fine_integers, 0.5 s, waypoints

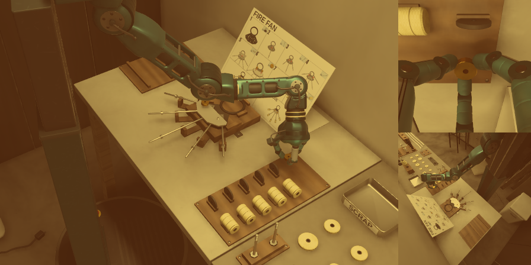R 554 -197 71, 0 -1 -100, 20 98 -1, 21, tips 0 -18 152, 17 10 152, -16 9 152. Base. Camera -40 -1200 1324, 20 67 -71, 96 -27 1
55372,-19678,7057,-3224,-31212,91,2079,0,-1821,15197,1685,973,15224,-1596,921,15227,0,0,0

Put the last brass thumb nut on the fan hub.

55397,-19710,19213,-3235,-31204,90,599,0,-1018,14865,715,390,14725,-523,295,14704,-3,-2,-5
